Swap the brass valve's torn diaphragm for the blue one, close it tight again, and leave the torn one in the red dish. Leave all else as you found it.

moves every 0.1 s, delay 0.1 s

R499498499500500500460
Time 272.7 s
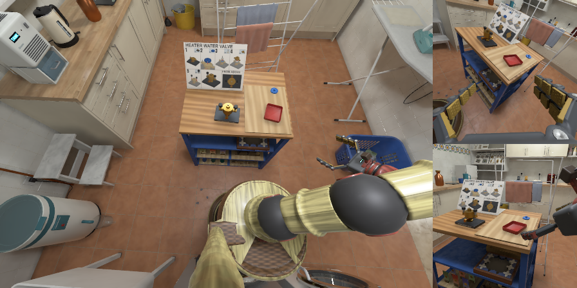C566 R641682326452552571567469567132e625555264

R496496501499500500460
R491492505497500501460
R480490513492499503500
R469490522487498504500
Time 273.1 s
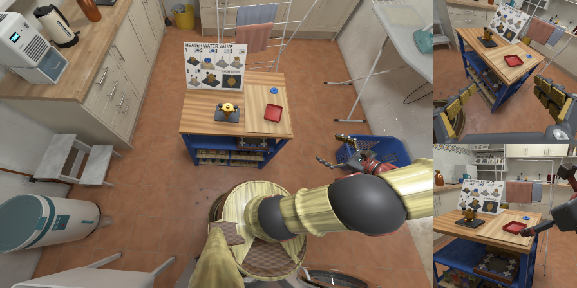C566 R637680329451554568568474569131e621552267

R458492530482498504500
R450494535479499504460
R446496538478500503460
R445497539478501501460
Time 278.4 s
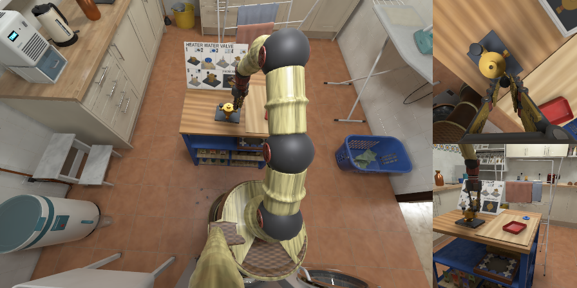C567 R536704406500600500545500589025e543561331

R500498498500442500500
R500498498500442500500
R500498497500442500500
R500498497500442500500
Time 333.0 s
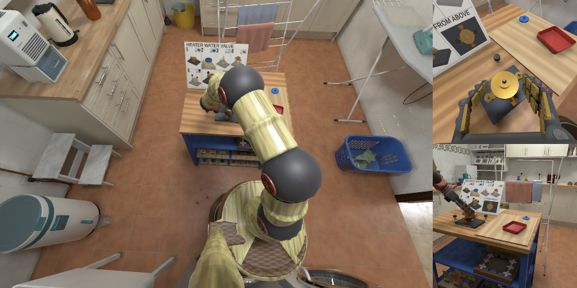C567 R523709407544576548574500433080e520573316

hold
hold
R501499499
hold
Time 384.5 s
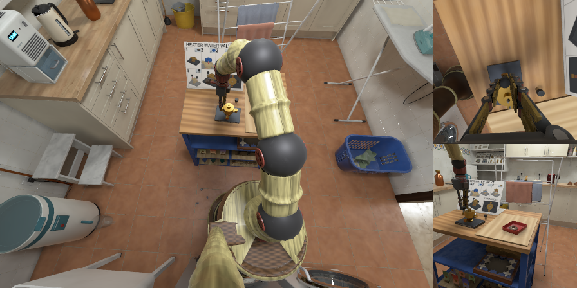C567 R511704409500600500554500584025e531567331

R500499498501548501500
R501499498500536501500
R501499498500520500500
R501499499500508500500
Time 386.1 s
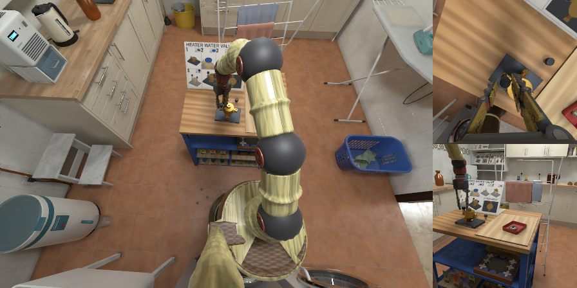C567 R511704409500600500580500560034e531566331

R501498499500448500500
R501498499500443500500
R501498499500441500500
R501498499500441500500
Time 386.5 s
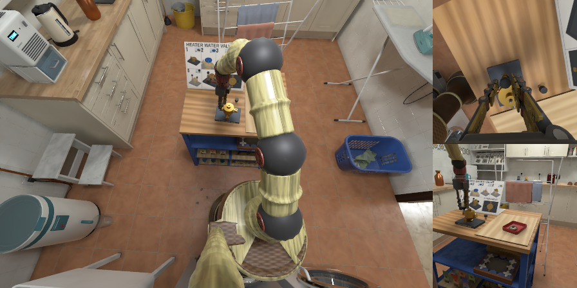C567 R511704409500600500515500599034e531566331

R501498499500441500500
R501498499500442500500
R501498498500442500500
R501498499500442500500
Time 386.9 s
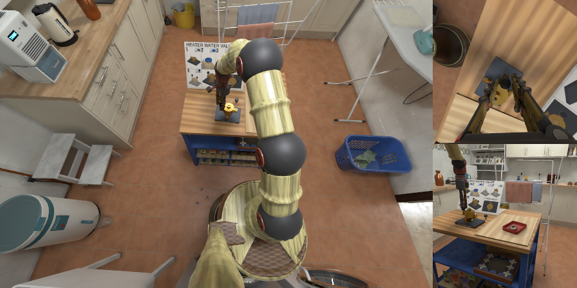C567 R511704409500600500437500578034e531566331

R501498499500441500500
R501499499500441500500
R501499499500442500500
R501498499500442500500
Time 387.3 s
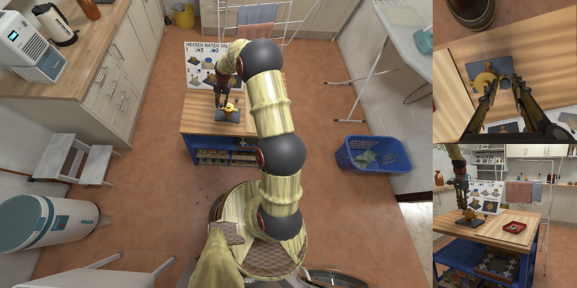C567 R511704409500600500400500506034e531567331

R501498499501441500500
R501498499501441500500
R501498498500442500500
R501498499500442499500
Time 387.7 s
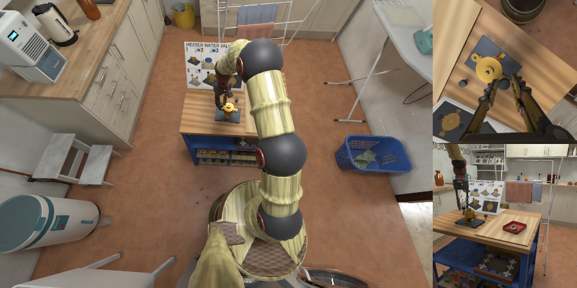C567 R511704409500600500436500423034e531566331

R501498499500442500500
R501498499501441500500
R501498499501441500500
R501498498500441500500
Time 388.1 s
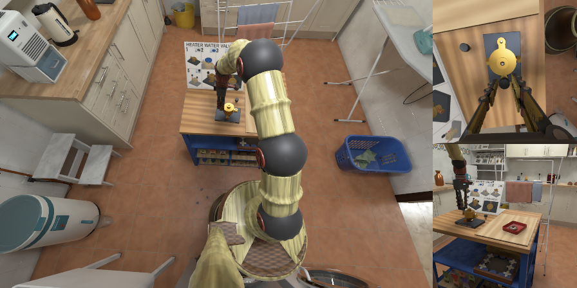C567 R511704409500600500515500401034e531566331

R501498499500444500481
R501498499500452500500
R501499499501466500500
R501498499500492500500
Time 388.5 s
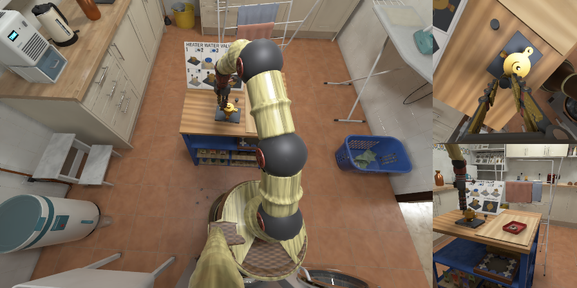C567 R511704409500600500566500425032e531567331

R501498498500518500500
R502498498500540500500
R502498497500553500500
R502498497500559500500
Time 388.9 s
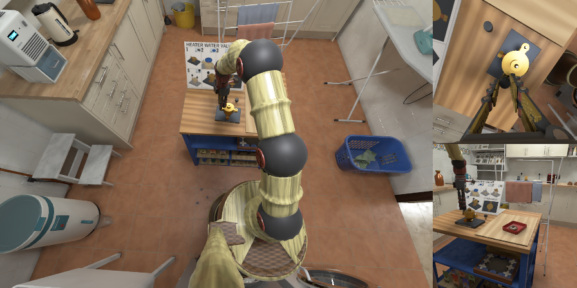C567 R511704409500600500526500404025e531567330

R502498497500560500500
R502498497500559501500
R502498497500559501500
R502498497500560501500
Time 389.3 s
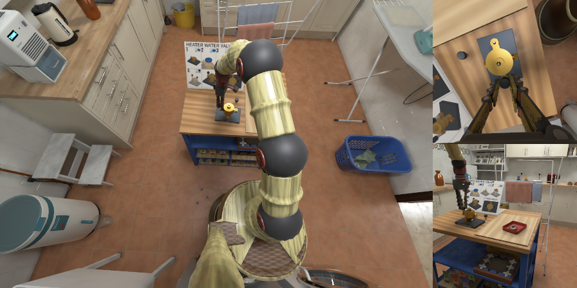C567 R511704409500600501446500416025e531566330

R502498497499560500500
R502498497499559500500
R502498497499559501500
R502498496499560501500
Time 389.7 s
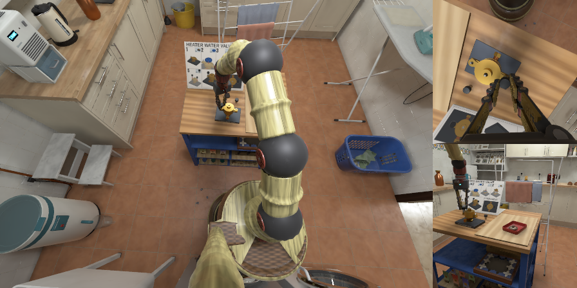C567 R511704409500600501401500483025e531567330

R501498496499560501500
R501498496500559501500
R501498497500559501500
R501498497500559502500
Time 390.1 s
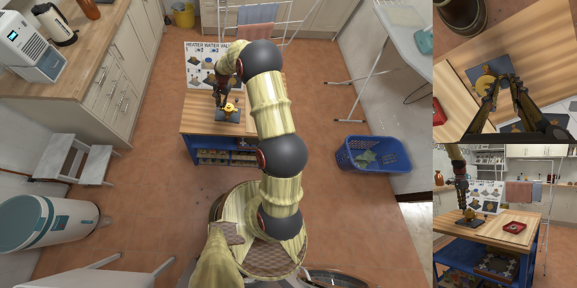C567 R511704409501600500428500570025e531567330

R501498497500560502500
R501498497500560502500
R501498497500559501500
R501498497500559501500
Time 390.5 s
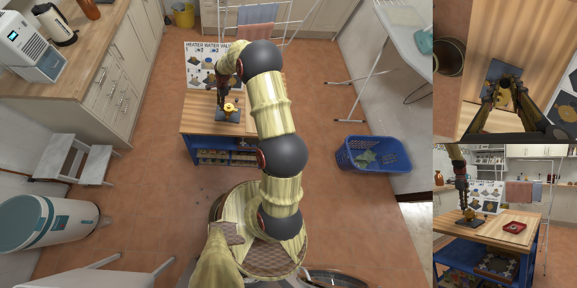C567 R511705409500600500493500600025e531567330

R501498497500560501500
R501498498500560501500
R501498498500558500510
R501498498500549500509
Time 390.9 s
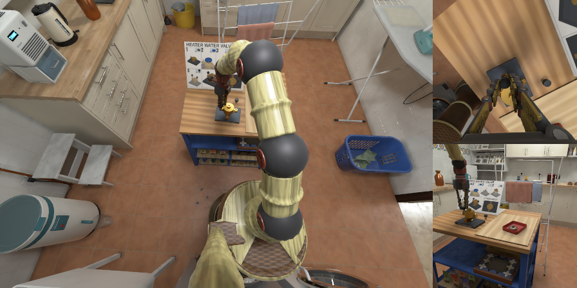C567 R511705409500600500575500566025e531567330

R501498498500535500500
R501498498500509500500
R501498498500482500500
R501498499500460500500
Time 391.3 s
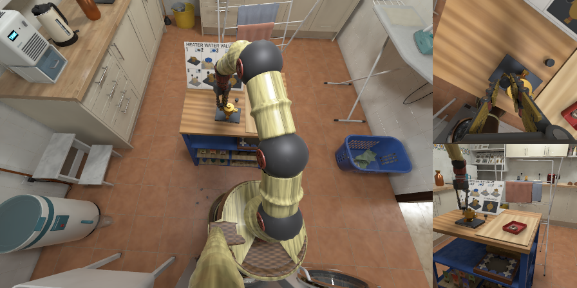C567 R511705409500600500580500560033e531567330

R501498500500448500500
R501499499500443500500
R501498499500442500500
R501498499500442500500
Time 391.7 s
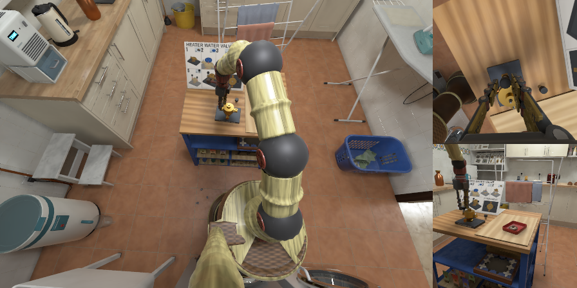C567 R511705409500600500515500599034e531567330

R501497499501441500500
R501498498500441500500
R501498499500442500500
R501499499500442500500
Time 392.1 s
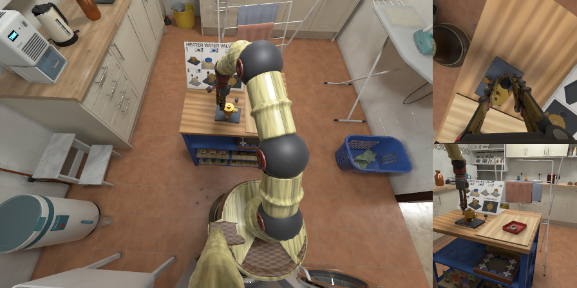C567 R511704409500600500429500571034e531567330

R501499499500441500500
R501498499500441500500
R501498499500442500500
R501498499500442500500
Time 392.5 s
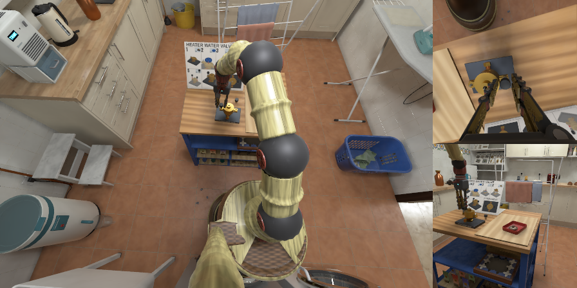C567 R511705409500600500400500506034e531567330

R501498499500441500500
R501498499501441500500
R501498499501442500500
R501498499501442500500
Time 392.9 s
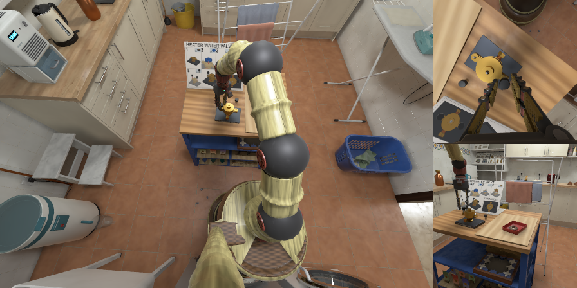C567 R511705409500600500429500430034e531567330

R501498499500442499500
R501498499500441499500
R501498499500441500500
R501499498500442500500
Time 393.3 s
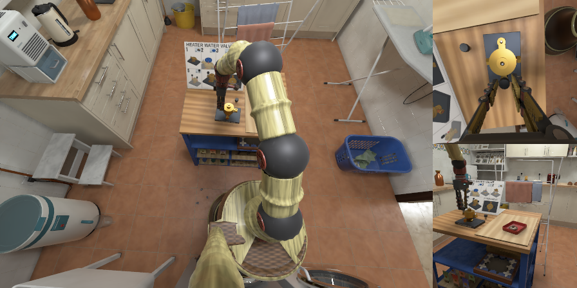C567 R511704409500600500505500400034e531568330

R501498499501444500481
R501498499501452500500
R501498499500463500500
R501498498500479500500
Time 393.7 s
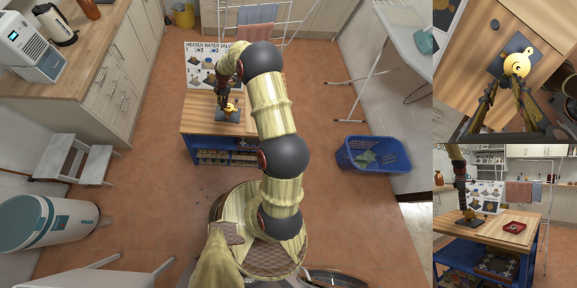C567 R511705409500600500567500425030e531568330

hold
hold
hold
hold
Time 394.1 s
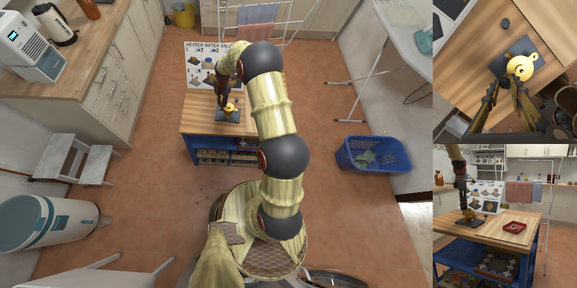C567 R511705409500600501572501430025e531567329

hold
R502498497499513500500
R502498497499528500500
R501498497499543500500
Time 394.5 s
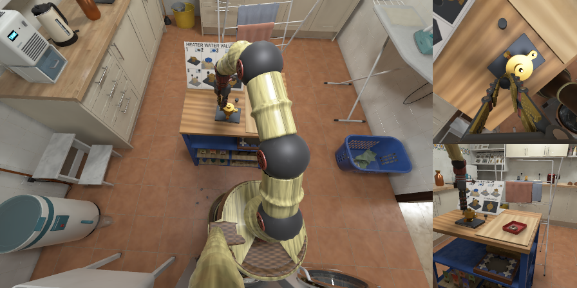C567 R511705409500600501558501419024e531567330

R501498497499553500500
R501498497499558501500
R501498497499560501500
R501498497499560501500
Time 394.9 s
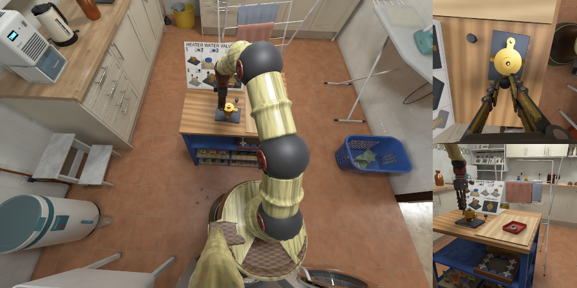C567 R511705409500600501475501403024e531567330

R501498497499560501500
R501498497499560501500
R501498497499560501500
R501498497499560501500
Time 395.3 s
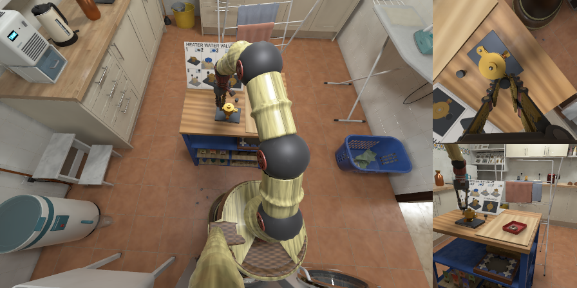C567 R511705409500600501417501444024e531568330

R501498498500560501500
R501498498500560501500
R501498498500560501500
R501498498500560501500
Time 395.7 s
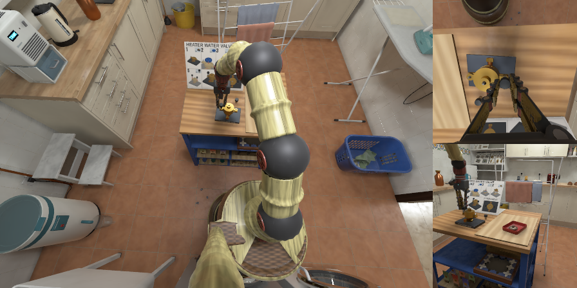C567 R511705409501600500403501524024e531568330

R500498498500560502500
R500498498500560502500
R500498498500560502500
R501498498501560501500
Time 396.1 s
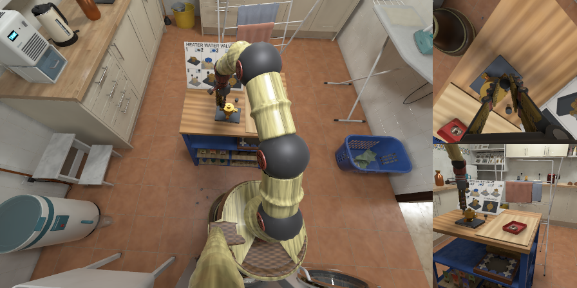C567 R511705409500600499462501593024e531568330

R501498498501560501500
R501498498501559501500
R501498498501559501500
R501498498501560500500
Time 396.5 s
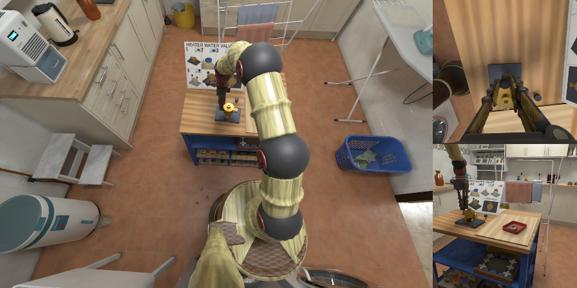C567 R511705409500600500533500594024e531568330

R501498498501558500510
R501498498501549500500
R501498498500535500500
R501498498500509500500
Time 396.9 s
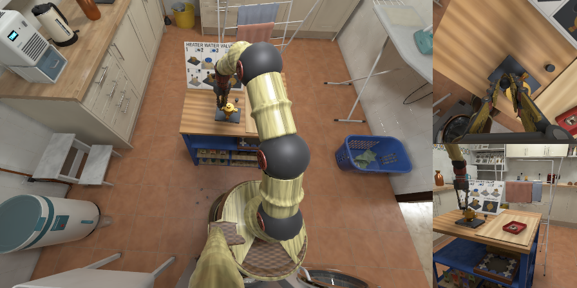C567 R511705409500600500585500552024e531568330

R501498498501483500500
R501498499501461500500
R501498499500448500500
R501498499500442500500
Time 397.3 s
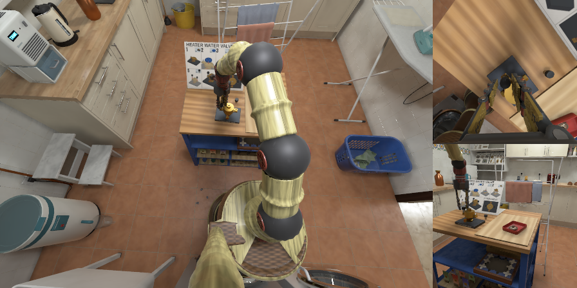C567 R511705409500600500545500589035e531568330

R501498499500441500500
R501498499500442500500
R501498499500442500500
R501498499501441500500
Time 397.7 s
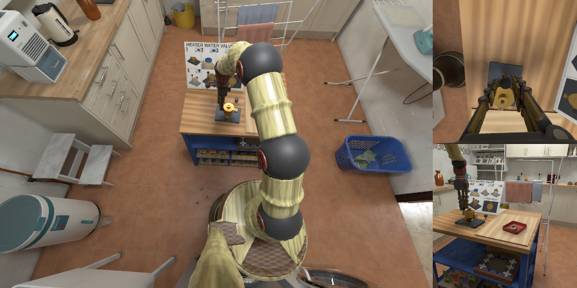C567 R511705409500600500474500597035e531568330

R501498499501441500500
R501498499500442499500
R501498499500442499500
R501498499500441500500
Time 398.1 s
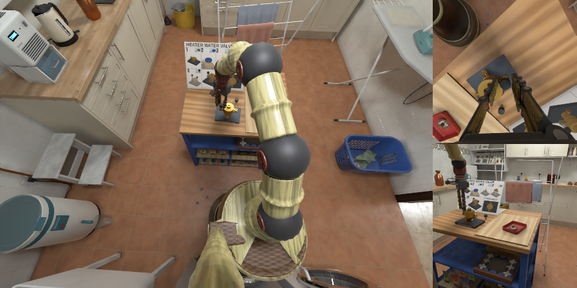C567 R511705409500600500411500546035e531568330

R501498499500441500500
R501498499500442500500
R501498499500442500500
R501498499500442500500
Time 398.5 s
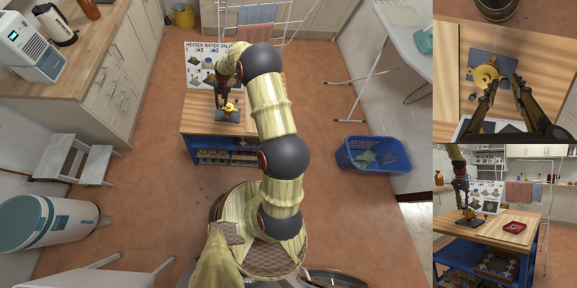C567 R511705409500600500406500465035e531568330

R501498499501441500500
R501498499501441500500
R501498499500442500500
R501498499500442499500
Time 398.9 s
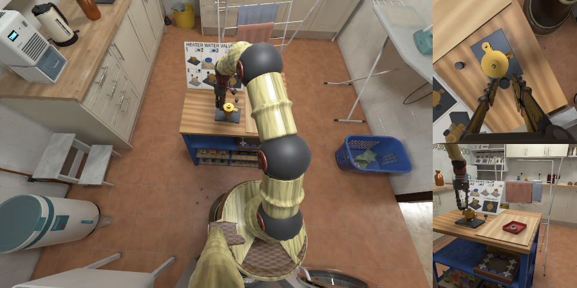C567 R511705409500600500463500407035e531568330

R501499499500441500500
R501498499500441500500
R501498499501443500480
R501498499501452500500
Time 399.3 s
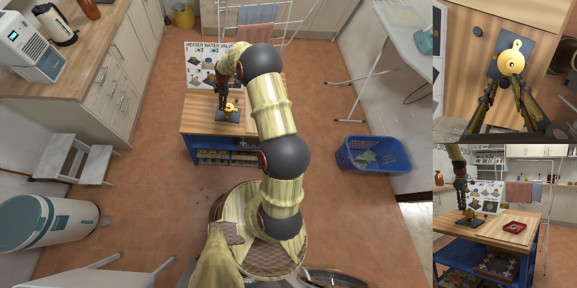C567 R511705409500600500552500415035e531568330

R501498498500466500500
R501498499500493500500
R501498499500519500500
R501498499500540500500
